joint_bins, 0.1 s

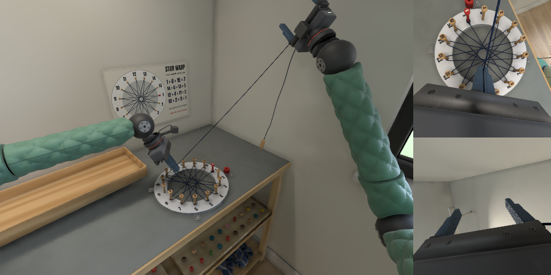R joints 53 38 -11 113 25 -28 -61, 831 -341 608, 77 27 58, 54 20 -82, 100. L joints 83 41 -84 102 101 -67 144, 780 47 87, -3 -50 -87, -100 6 0, 0. Torso joints 562. Base. Head -6 28. Camera 155 -10 549, 88 -9 -47, -10 -100 0

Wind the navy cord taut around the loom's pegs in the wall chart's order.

129 129 128 127 129 128 128 231 128 128 128 128 128 128 128 47 128 128 128 128 128 128
